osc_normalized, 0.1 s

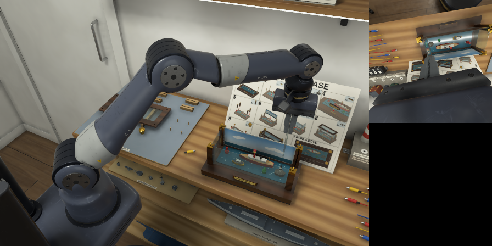R 459 -452 249, -1 1 -100, -16 99 1, 2. Base. Camera -258 -539 877, 64 40 -66, 48 -88 -6

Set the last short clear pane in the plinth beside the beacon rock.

[0.034, -0.072, -0.035, -0.005, 0.001, -0.058, 1.00, 0.000, 0.000, 0.000]
